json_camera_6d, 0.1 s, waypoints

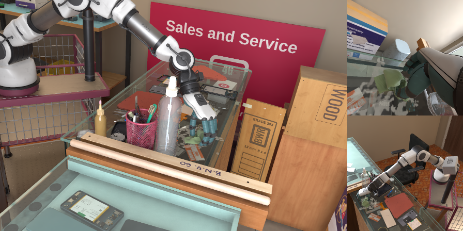R 83 66 986, -13 91 39, 65 37 -66, 52, tips 16 14 125, 21 80 126, 4 81 125, -13 81 122. Camera 1441, 10 -87 -48
{"arm": {"position": [0.083, 0.066, 0.986], "rotation": [0.750, -0.166, 0.640, 0.649, 0.373, -0.663], "gripper": 0.052, "thumb": [0.016, 0.014, 0.125], "index": [0.021, 0.080, 0.126], "middle": [0.004, 0.081, 0.125], "ring": [-0.013, 0.081, 0.122]}}

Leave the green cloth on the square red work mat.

{"arm": {"position": [0.084, 0.064, 0.985], "rotation": [0.750, -0.166, 0.640, 0.649, 0.374, -0.663], "gripper": 0.051, "thumb": [0.016, 0.014, 0.125], "index": [0.021, 0.080, 0.126], "middle": [0.004, 0.081, 0.125], "ring": [-0.013, 0.081, 0.122]}}
